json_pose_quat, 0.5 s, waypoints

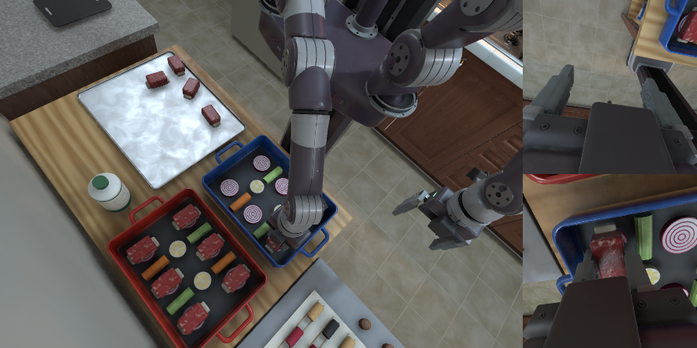R 423 257 57, 5 5 -100, 0 -100 -5, 38. L 217 446 231, 0 0 -100, 1 -100 0, 94. Base. Camera 638 256 774, -38 -21 -90, -72 67 15
{"right": {"position": [0.423, 0.257, 0.057], "rotation": [0.026, -0.999, 0.001, -0.026], "gripper": 0.038}, "left": {"position": [0.217, 0.446, 0.231], "rotation": [0.001, 1.000, 0.006, -0.002], "gripper": 0.094}, "base": [0.000, 0.000, 0.000]}

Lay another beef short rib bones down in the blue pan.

{"right": {"position": [0.422, 0.257, 0.044], "rotation": [0.029, -0.999, 0.001, -0.029], "gripper": 0.035}, "left": {"position": [0.216, 0.445, 0.231]}}
